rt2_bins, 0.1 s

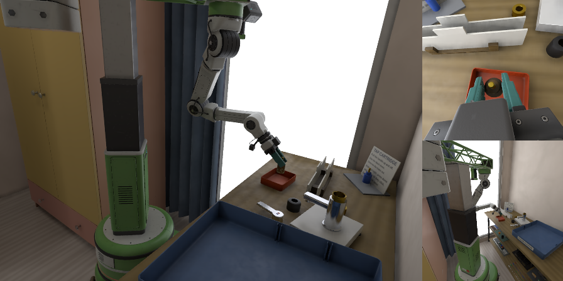R 616 -128 104, 59 -36 -72, -53 -85 0, 33. Base. Camera 129 -1162 582, 14 93 -34, 99 -13 5

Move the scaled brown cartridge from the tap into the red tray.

0 128 128 121 128 128 128 193 128 128 128
